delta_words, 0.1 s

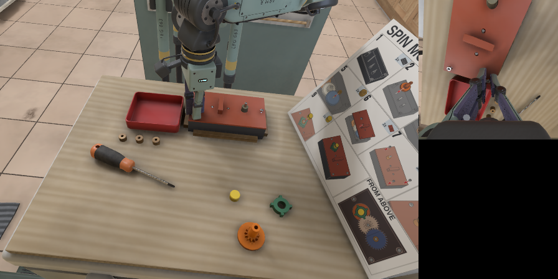R -1 436 442, 0 100 0, 26 0 -97, 7. Base. Camera 516, 5 78 63, 100 -7 0

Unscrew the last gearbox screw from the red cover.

R left 2 away 3 ccw 31 close 7 B500500500
